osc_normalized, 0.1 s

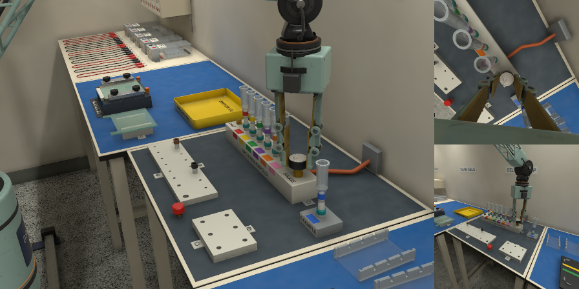R 779 -367 101, 0 -1 -100, 72 -69 0, 42. Base. Camera 307 -1204 600, 29 85 -44, 93 -35 -7

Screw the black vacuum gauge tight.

[0.000, 0.000, 0.000, 0.011, -0.008, 0.086, 0.36, 0.000, 0.000, 0.000]
